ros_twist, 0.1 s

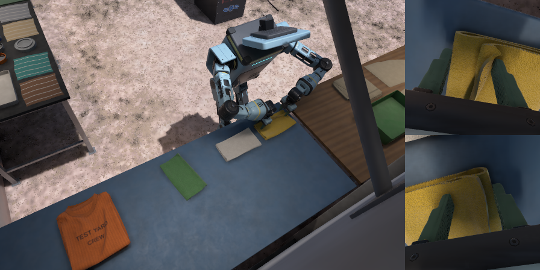R 382 -104 837, -10 0 -99, -99 1 10, 50. L 379 121 837, -10 0 -100, 100 -1 -10, 51. Base. Camera 1059 -1100 2323, -45 34 -83, 53 85 6

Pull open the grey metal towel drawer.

right_twist: {linear: {x: -0.130, y: -0.001, z: 0.024}, angular: {x: 0.01, y: -0.06, z: 0.00}}
right_gripper: {position: 0.050}
left_twist: {linear: {x: -0.130, y: 0.000, z: 0.023}, angular: {x: 0.00, y: -0.07, z: 0.00}}
left_gripper: {position: 0.051}
cmd_vel: {linear: {x: 0.000, y: 0.000}, angular: {z: 0.00}}
